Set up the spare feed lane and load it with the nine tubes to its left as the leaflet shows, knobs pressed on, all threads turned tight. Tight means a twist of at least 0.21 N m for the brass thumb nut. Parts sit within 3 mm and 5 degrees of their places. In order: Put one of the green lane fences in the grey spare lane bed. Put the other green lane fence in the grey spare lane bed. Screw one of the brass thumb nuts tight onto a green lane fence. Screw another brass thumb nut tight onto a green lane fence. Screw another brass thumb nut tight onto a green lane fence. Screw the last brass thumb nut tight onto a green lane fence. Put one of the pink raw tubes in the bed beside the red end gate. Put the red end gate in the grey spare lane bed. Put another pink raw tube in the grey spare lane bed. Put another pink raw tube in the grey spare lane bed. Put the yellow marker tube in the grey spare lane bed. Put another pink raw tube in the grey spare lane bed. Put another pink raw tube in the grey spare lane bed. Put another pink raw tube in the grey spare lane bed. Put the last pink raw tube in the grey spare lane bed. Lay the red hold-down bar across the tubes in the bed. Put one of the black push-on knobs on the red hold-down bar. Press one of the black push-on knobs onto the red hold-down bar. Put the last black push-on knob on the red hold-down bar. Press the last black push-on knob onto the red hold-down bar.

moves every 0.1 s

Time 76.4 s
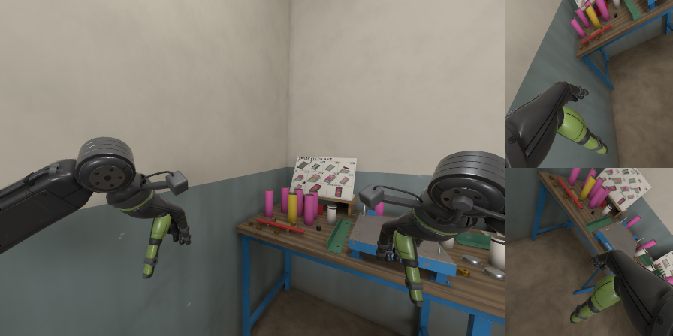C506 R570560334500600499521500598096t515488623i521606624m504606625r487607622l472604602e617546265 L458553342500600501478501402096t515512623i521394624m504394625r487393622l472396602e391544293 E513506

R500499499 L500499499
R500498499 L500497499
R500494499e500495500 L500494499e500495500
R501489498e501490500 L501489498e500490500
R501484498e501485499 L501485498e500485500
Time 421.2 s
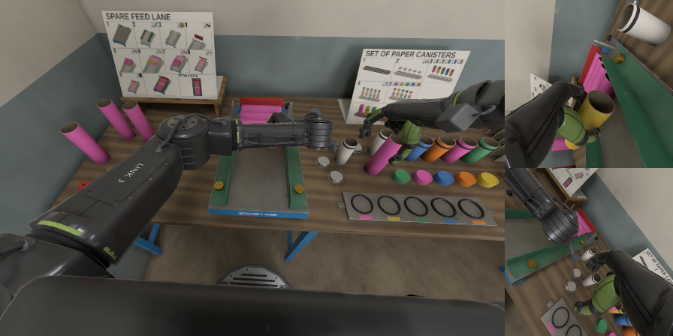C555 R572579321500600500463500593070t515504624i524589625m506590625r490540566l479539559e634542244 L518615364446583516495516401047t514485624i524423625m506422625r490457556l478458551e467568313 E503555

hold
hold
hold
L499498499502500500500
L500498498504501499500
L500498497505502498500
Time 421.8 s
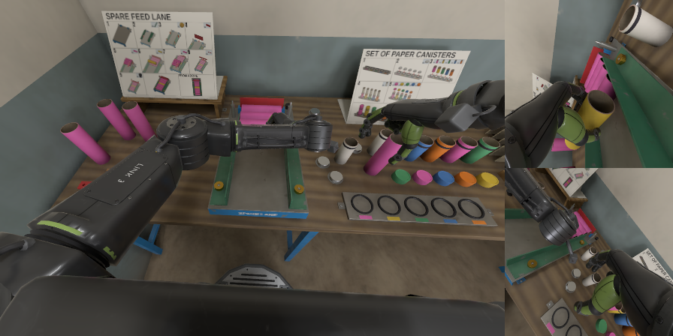C555 R572579321500600500463500593070t515504624i524589625m506590625r490540566l479539559e634542244 L518615364447583519495519402047t514485624i524423625m506422625r490457556l478458551e467569314 E503555

L500498497505502498500
L499500498504501498500
L499502498i499510499m501509499
L499504498
L499505498
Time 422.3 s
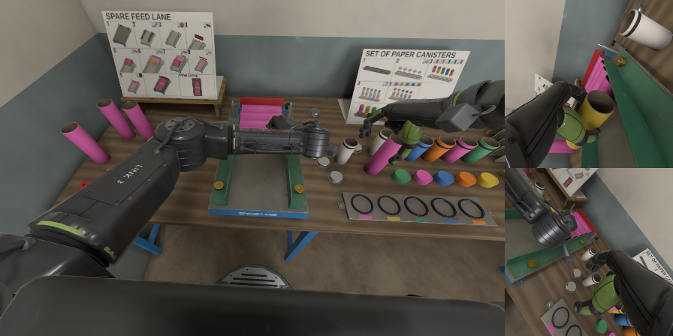C555 R572579321500600500462500593070t515504624i524589625m506590625r490540566l479539559e634542244 L518616363450583524494525403047t514485624i524423626m507422626r490457556l478458551e465570314 E503555

L499505499
L499504499
L499504498
L499504498
L499504498
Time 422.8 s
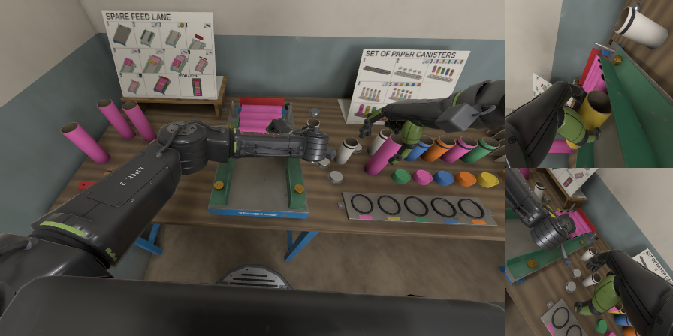C555 R572579321500600500463500593070t515504624i524589625m506590625r490540566l479539559e634542244 L518620363449583524494525403047t514485624i524423626m507422626r490457556l478458551e466572313 E503555

L498504498
L498504498e501509497
L499504499
L499505499
L499504498501500500500
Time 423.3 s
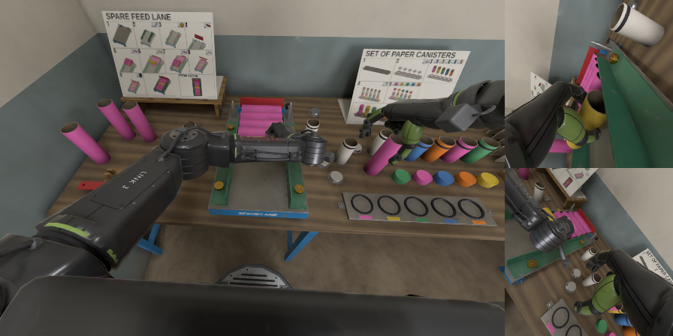C555 R572579321500600500463500593070t515504624i524589625m506590625r490540566l479539559e634542244 L518623363449583524494525403047t514485624i524423626m507422626r490457556l478458551e466575312 E503555

L499504498t502482497i499510498e502507497
L499504498
L499505498
L499504499
L499504499
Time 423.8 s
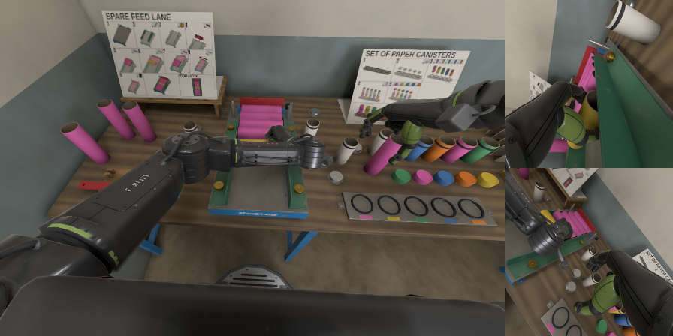C555 R572579321500600500463500593070t515504624i524589625m506590625r490540566l479539559e634542244 L518626363449583525494525403047t515485624i524423625m507422626r490457556l478458551e466578311 E503555

L499504498
L499505498
L499504498
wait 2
L499500499t501489499i499506499m499505499
Lt500498500i500501500m500501500
Lt500502500i500498500m500498500
